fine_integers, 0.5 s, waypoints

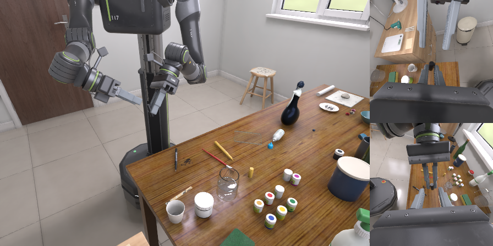R 564 171 307, -37 72 -58, 67 65 37, 36. L 541 219 265, 64 -26 -72, -67 -65 -36, 13. Camera 1149 444 626, -83 -16 -54, -19 98 0
56361,17145,30717,-7135,-22239,-8424,3581,54143,21911,26531,-25494,12930,-11408,1326

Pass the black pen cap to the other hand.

55812,17870,30117,-7086,-22186,-8516,3581,54138,21926,26531,-25495,12924,-11415,0
